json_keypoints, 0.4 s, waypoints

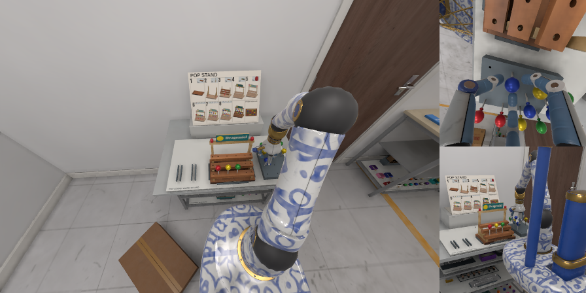R 449 -136 98, -1 -3 -100, 97 -26 0, 36, tips 0 -26 147, 23 13 146, -22 13 147. Base. Camera 17 146 738, 64 -4 -77, -7 -100 0
{"arm": {"points": [450.3, -132.3, 217.5, 422.3, -128.9, 97.5, 476.6, -143.5, 97.6], "thumb": [0.0, -26.1, 146.9], "index": [22.6, 13.0, 146.4], "middle": [-22.5, 13.1, 146.9]}, "base": [0.0, 0.0, 0.000]}

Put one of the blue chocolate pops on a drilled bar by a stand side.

{"arm": {"points": [449.1, -131.9, 217.4, 426.6, -129.9, 97.4, 470.4, -141.7, 97.5], "thumb": [0.0, -19.6, 146.4], "index": [19.1, 11.0, 146.4], "middle": [-18.0, 10.6, 146.9]}, "base": [0.1, 0.0, 0.000]}
